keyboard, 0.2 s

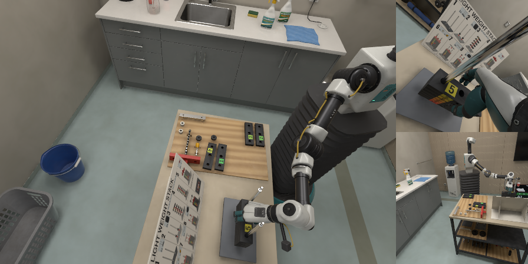R 265 890 218, -2 100 9, -98 -3 18, 62, tips 15 8 124, 24 85 126, 6 85 126, -10 40 59, -21 39 54. Base. Camera 1048, 6 80 60, 100 -7 0

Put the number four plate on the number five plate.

> r5 x2 thumb 0 2 0 ring 0 0 1 little 0 0 1
